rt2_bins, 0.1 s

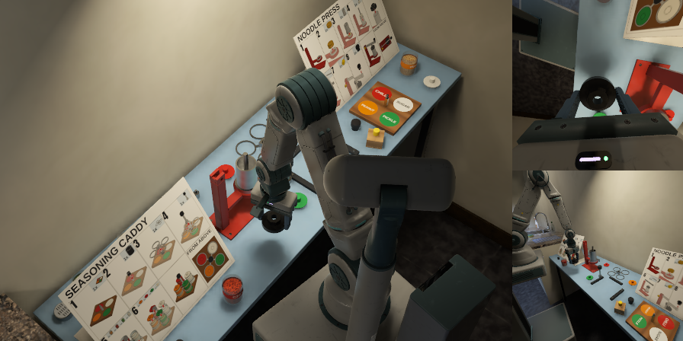R 388 -39 118, 1 0 -100, 91 42 0, 66. Base. Camera -374 612 1586, 49 -38 -78, -64 -77 -3

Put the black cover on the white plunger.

0 129 126 136 128 127 162 123 128 128 128
